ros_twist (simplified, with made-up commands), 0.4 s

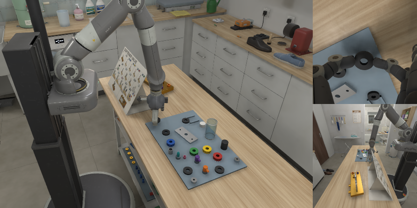R 457 72 41, 0 0 -100, 25 97 0, 35, tips 0 -32 159, 30 107 171, 0 27 160, -30 107 171. Base. Camera 268 -1061 936, 14 81 -57, 99 -17 0

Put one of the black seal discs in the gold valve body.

twist: {linear: {x: 0.017, y: 0.023, z: 0.178}, angular: {x: 0.00, y: 0.01, z: -0.06}}
gripper: {position: 0.020}
thumb: {thumb_x: 0.000, thumb_y: 0.007, thumb_z: -0.004}
index: {index_x: 0.000, index_y: 0.000, index_z: 0.000}
middle: {middle_x: 0.000, middle_y: -0.006, middle_z: -0.003}
ring: {ring_x: 0.000, ring_y: 0.000, ring_z: 0.000}
cmd_vel: {linear: {x: 0.000, y: 0.000}, angular: {z: 0.000}}
